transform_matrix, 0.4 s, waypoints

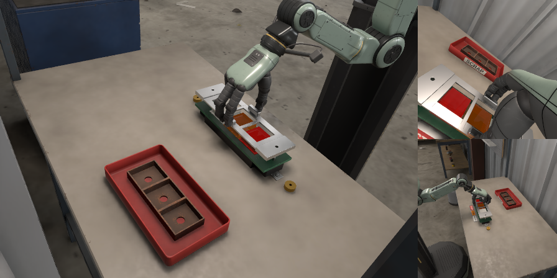R 454 -137 92, 0 -1 -100, 97 -26 0, 87, tips 20 4 149, 31 110 150, 9 110 150, -13 51 67. Base. Camera 1071 214 597, -61 -44 -65, -65 75 10
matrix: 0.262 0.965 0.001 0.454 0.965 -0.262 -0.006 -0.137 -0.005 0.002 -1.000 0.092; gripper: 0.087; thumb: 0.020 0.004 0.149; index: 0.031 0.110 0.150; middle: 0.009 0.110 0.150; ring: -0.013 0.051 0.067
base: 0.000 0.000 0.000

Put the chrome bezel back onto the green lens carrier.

matrix: 0.261 0.965 0.001 0.454 0.965 -0.261 0.000 -0.137 0.000 0.001 -1.000 0.089; gripper: 0.072; thumb: 0.020 0.023 0.149; index: 0.030 0.101 0.151; middle: 0.008 0.099 0.149
